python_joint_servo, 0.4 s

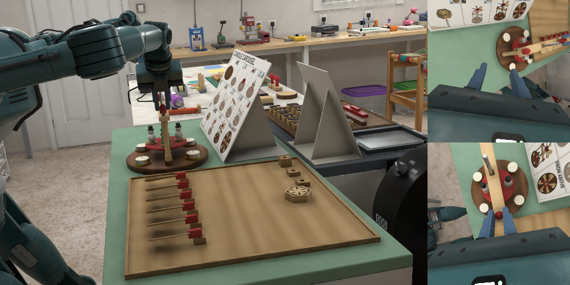R joints 100 20 -94 93 -71 63 -19, 451 60 187, 0 47 -88, 100 0 0, 17. L joints 93 86 -82 99 -61 79 -9, 434 381 213, 25 -51 -82, -44 -82 37, 48. Torso joints 405. Base. Camera 429 -1167 450, 12 95 -29, 99 -14 -8
right.servo_j([1.754, 0.354, -1.640, 1.630, -1.243, 1.092, -0.336])
right.gripper.move(0.017)
left.servo_j([1.626, 1.498, -1.426, 1.731, -1.073, 1.380, -0.165])
left.gripper.move(0.048)
torso.move(0.405)
base.move(0.000, 0.000, 0.000)

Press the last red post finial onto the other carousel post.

right.servo_j([1.739, 0.354, -1.649, 1.632, -1.257, 1.079, -0.338])
right.gripper.move(0.008)
left.servo_j([1.626, 1.497, -1.426, 1.729, -1.073, 1.380, -0.165])
